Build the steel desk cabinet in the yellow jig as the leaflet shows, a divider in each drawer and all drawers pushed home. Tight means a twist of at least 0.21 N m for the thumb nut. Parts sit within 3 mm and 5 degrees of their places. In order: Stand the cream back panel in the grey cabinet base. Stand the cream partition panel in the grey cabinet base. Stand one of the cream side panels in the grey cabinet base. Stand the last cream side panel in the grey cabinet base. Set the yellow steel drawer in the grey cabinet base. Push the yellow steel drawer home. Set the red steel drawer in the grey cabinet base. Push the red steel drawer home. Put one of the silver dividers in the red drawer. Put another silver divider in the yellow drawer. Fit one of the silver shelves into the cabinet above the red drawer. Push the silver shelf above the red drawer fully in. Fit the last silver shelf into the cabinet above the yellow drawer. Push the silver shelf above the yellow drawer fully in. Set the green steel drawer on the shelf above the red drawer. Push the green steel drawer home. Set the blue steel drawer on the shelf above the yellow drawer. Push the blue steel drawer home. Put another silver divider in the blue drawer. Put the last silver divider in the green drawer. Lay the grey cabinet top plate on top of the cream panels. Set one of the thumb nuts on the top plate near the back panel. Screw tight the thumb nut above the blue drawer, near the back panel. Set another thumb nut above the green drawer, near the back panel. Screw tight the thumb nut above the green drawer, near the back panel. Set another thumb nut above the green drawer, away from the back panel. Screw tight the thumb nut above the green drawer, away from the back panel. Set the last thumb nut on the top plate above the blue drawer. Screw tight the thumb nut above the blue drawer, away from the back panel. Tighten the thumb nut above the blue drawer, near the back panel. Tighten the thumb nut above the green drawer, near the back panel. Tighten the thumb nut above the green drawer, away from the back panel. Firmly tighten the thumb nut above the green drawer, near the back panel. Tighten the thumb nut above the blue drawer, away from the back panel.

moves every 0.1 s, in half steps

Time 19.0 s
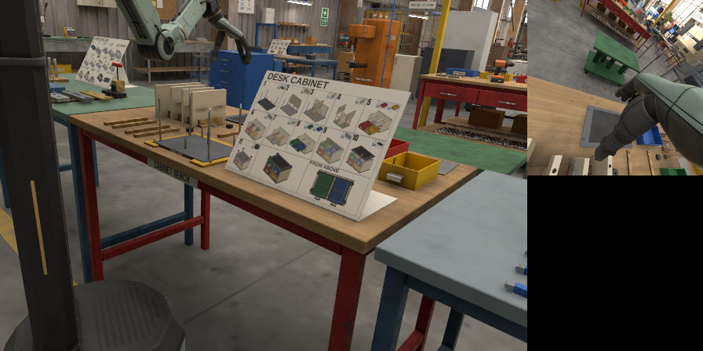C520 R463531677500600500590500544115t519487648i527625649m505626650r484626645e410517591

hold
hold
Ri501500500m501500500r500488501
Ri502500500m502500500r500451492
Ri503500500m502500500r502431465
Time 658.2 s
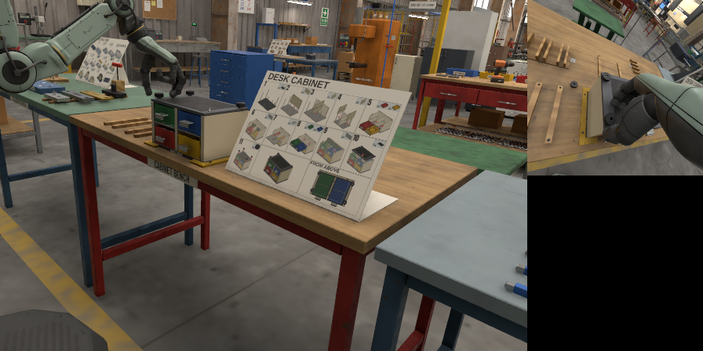C520 R420550563495600499595505530052t519521649i531591650m508592650r487548580e346532493

R463500532
R434500548
R458500502
R497500445
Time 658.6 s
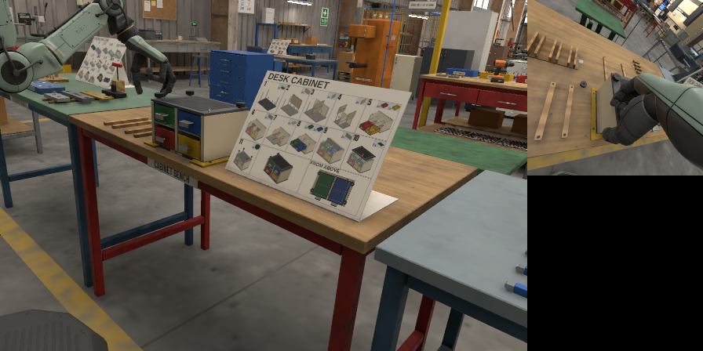C520 R411550567495600498595505530053t519521649i531592650m508593650r487548580e344532492

R522500416m500499500
R531502419m499491499
R531502484
R524500559i499496500m500499500
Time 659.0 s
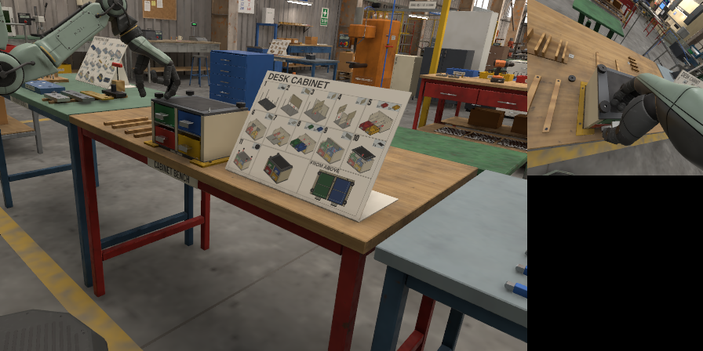C520 R417550555495600500595505530052t519521649i531592650m508591650r487548580e342533488

R485500589i500499500
R446500570m500501500
R460498504
R496498436
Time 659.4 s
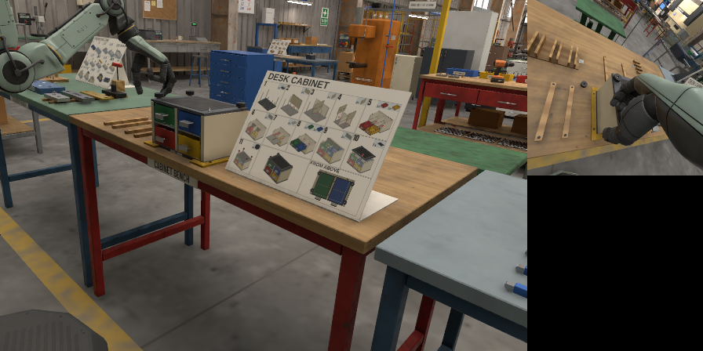C520 R411550566495600498595505530054t519521649i531591650m509595650r487548580e344532492

R523498410
R531502421m498491499
R532504488
R524500561i499496500m500499500
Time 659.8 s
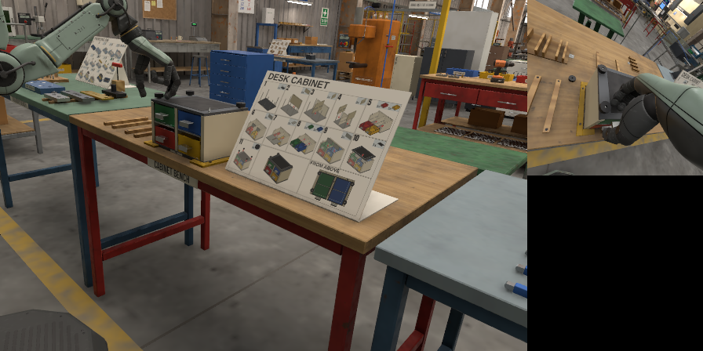C520 R418550558495600499595505530052t519521649i531592650m508591650r487548580e342533488

R484500585i500499500
R446500568
R460498502
R496498438
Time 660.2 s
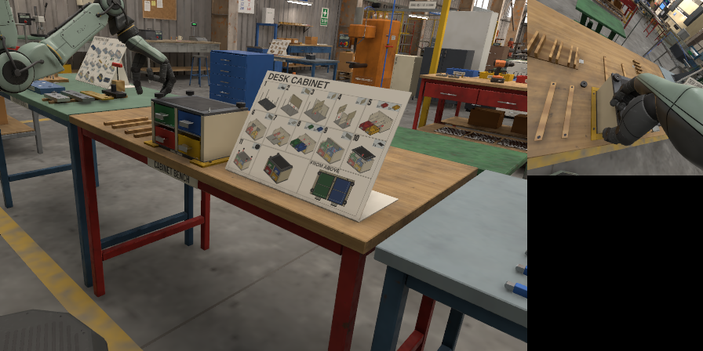C520 R411550566495600499595505530054t519521649i531591650m510595651r487548580e344532492

R524498412
R531502419
R532504486i497493499m499495499
R524500559m500499500
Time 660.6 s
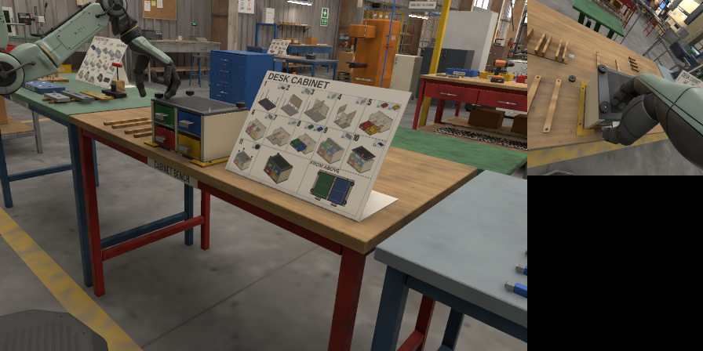C520 R418550558495600499595505530052t519521649i531591650m508591650r487548580e342533488

R484500585
R448500567m500501500
R462498503i500501500
R496498438
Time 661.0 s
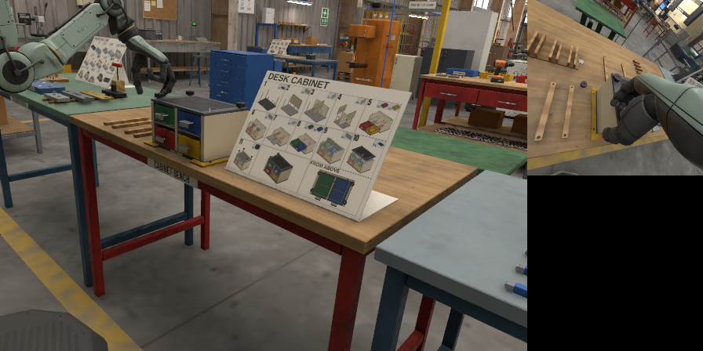C520 R411550566495600499595505530054t519521649i530591650m509595650r487548580e344532492

R522498412
R531502419m498492499
R535504483i497494500m499494499
R525500556i499495500m500499500
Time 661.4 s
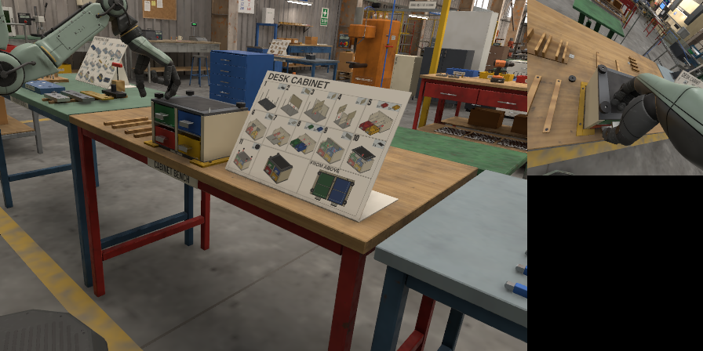C520 R418550558495600499595505530052t519520649i530592650m508591650r487548580e342533488

R484500585i500499500
R446500568
R460498504
R496498438
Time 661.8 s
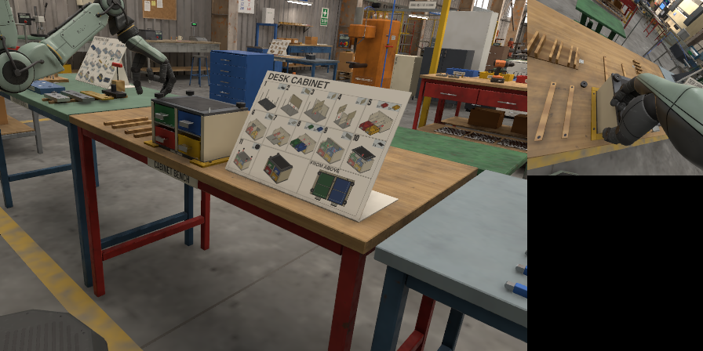C520 R411550566495600499595505530054t519520649i531592650m510595650r487548580e344532492

R524498412
R533504416m497492499
R533504483m499494499
R524500559i499495500m500499500
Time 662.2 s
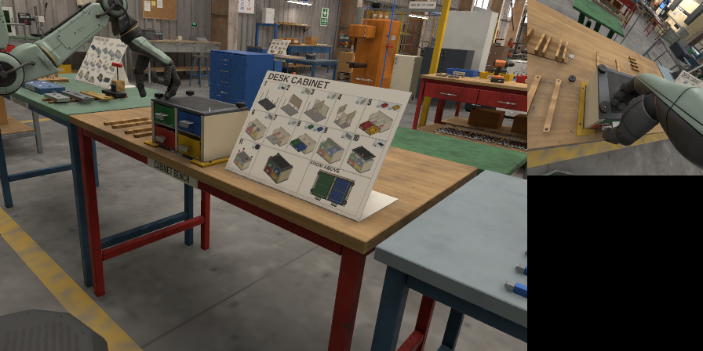C520 R418550558495600499595505530052t519520649i531592650m508591650r487548580e342533488

R484498587i500499500
R448500567
R462500501
R496498438
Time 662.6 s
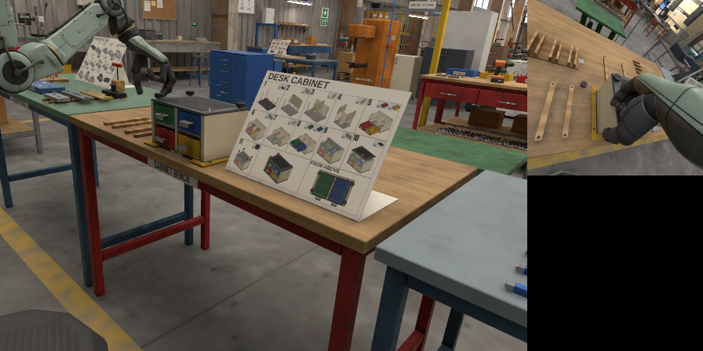C520 R411550566495600499595505530054t519521649i531591650m510595651r487548580e344532492

R522498412
R533502416
R533502483m499495499
R524500559i499495500m500499500
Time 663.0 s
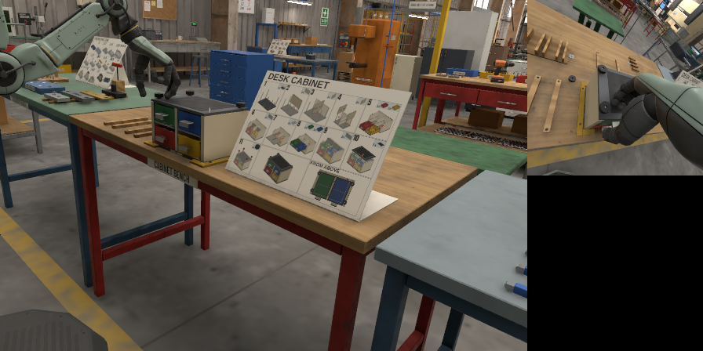C520 R418550558495600499595505530052t519521649i531592650m508591650r487548580e342533488

R484500585i500499500
R448502567
R460500504
R496498438
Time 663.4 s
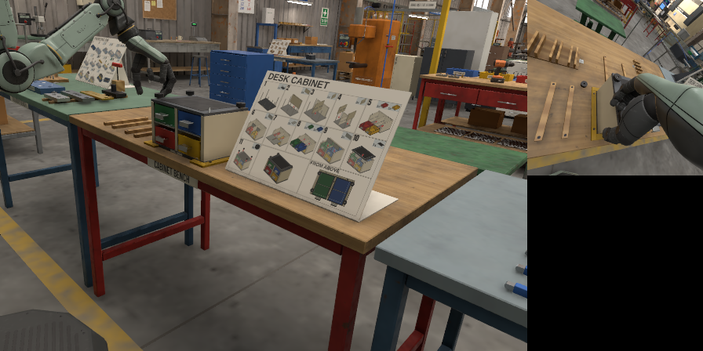C520 R411550566495600499595505530054t519521649i531591650m510595651r487548580e344532492

R523496410
R532502412m497492498
R532504463m499495499
R527500521i498495500m500499500
